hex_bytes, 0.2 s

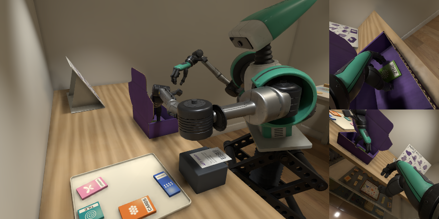R 85 330 1189, -23 96 -17, -82 -28 -49, 33, tips 15 23 124, 24 71 126, 6 71 125, -9 40 66, -22 39 60. L -49 451 908, -2 100 2, 43 3 -90, 76, tips 15 1 124, 24 -89 126, 6 -89 125, -10 -40 65, -22 -40 58. Base. Camera 475, 0 39 92, 100 -1 0

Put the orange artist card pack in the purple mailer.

800800800800800800AA180080080080080080080080080080080080080080080080D7EF69880080080044C8007CB800800800800800800800800800800800800800800800800
